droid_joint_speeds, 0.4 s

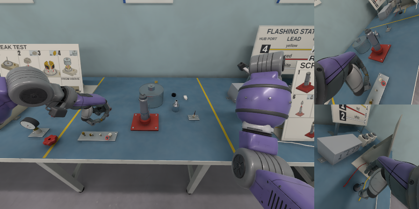R joints 80 10 12 88 -38 -112 44, 575 -414 86, 0 0 -100, 17 -99 0, 54, tips 15 13 124, 24 81 125, 6 81 125, -10 40 66. L joints 119 70 -87 119 77 -54 18, 508 207 83, 0 0 -100, -83 56 0, 0, tips 17 -35 106, 19 -53 109, 6 -44 69, -10 -40 61. Torso joints 308. Base. Head 0 40. Camera 202 0 419, 77 0 -64, 0 -100 0

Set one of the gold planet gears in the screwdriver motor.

[0.00, 0.00, 0.00, 0.00, 0.00, 0.00, 0.00, 0.44, 0.000, 0.000, 0.000, 0.000, 0.000, 0.000, 0.000, 0.000, 0.000, 0.000, 0.000, 0.000, 0.22, -0.55, 0.24, -0.43, 0.62, -0.32, -0.69, 1.00, 0.000, 0.000, 0.000, 0.000, 0.000, 0.000, 0.000, 0.000, 0.000, 0.000, 0.000, 0.000, 0.000, 0.000, 0.000, 0.000, 0.00, 0.00]
